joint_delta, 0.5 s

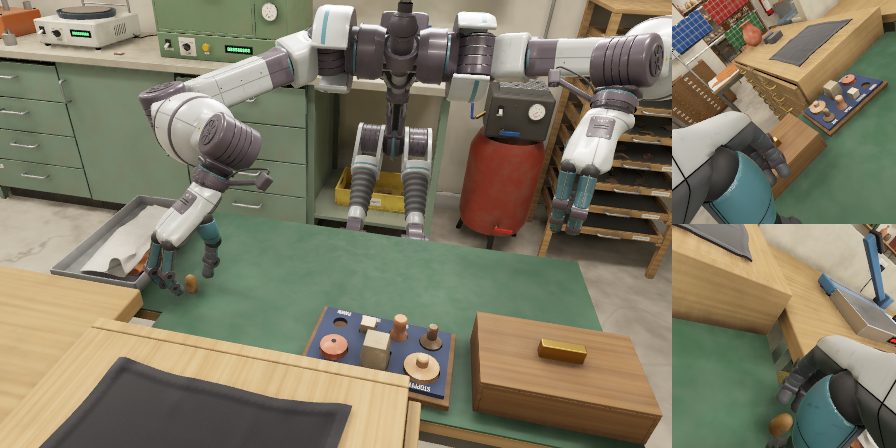R joints 108 49 -67 97 42 -94 78, 867 -324 35, 0 -1 -100, 79 -61 1, 42, tips 21 27 153, 30 89 154, 5 89 155. L joints 149 65 -103 108 86 -61 26, 771 305 188, 0 1 -100, -94 33 0, 49, tips 21 -23 153, 30 -93 155, 6 -93 155. Torso joints 274. Camera 1501 22 576, -84 -11 -53, -15 99 3

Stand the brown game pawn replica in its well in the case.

R503502488500502508506500t500500500i500500500m500501500 L500500500500500500500501t500500500i500500500m500500500
